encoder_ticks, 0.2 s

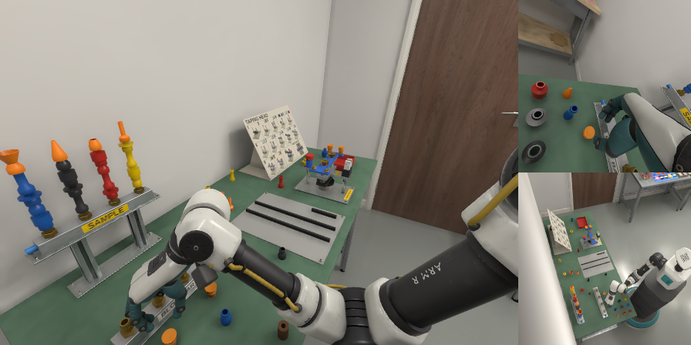R joints 19 8 114 25 -97 -18, 490 -211 82, 0 1 -100, 88 48 0, 32, tips 15 24 124, 24 70 125, 7 71 125, -10 40 66, -21 39 60. Torso joints 378. Base. Camera 264 20 510, 16 -88 -44, -99 -17 -1
2262,2141,3344,2333,950,1847,32,15,24,124,24,70,125,7,71,125,-10,40,66,-21,39,60,378,0,0,2048

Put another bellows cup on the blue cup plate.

2258,2130,3341,2313,959,1847,32,16,23,124,24,71,125,7,71,125,-10,40,65,-21,39,60,378,0,0,2048
